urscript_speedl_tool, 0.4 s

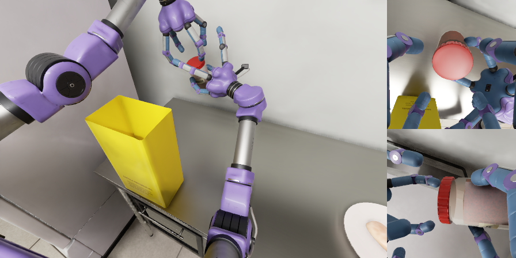R 8 302 707, -62 -14 77, -44 88 -19, 187, tips 0 -148 155, 57 -5 179, -3 59 180, -139 0 161. L -26 246 714, 30 94 17, 77 -34 54, 116, tips 0 68 179, 67 0 179, 0 -67 179, -67 0 179. Camera 668, -4 67 74, 100 6 0

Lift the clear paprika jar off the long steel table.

speedl(in_tool([-0.004, -0.002, 0.004, 0.00, -0.01, 0.00]), a=5) # right
rq_move(31) # right
set_thumb([0.000, 0.000, 0.000]) # right
set_index([0.000, 0.000, 0.000]) # right
set_middle([0.000, 0.000, 0.000]) # right
set_ring([0.000, 0.000, 0.000]) # right
speedl(in_tool([-0.001, 0.001, 0.000, 0.00, 0.00, 0.02]), a=5) # left
rq_move(104) # left
set_thumb([0.000, 0.000, 0.000]) # left
set_index([0.000, 0.000, 0.000]) # left
set_middle([0.000, 0.000, 0.000]) # left
set_ring([0.000, 0.000, 0.000]) # left
